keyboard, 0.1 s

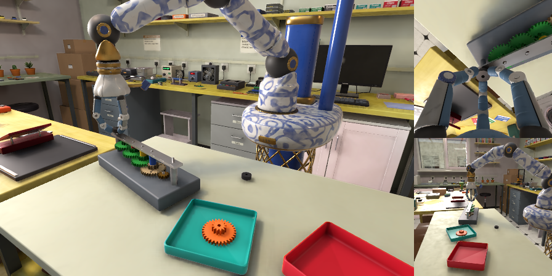R -254 217 652, 1 100 0, -19 1 -98, 20, tips 0 -18 146, 15 10 146, -16 9 146. Camera 327, 0 36 93, 100 -1 0

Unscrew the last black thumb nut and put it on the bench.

> q11 x15
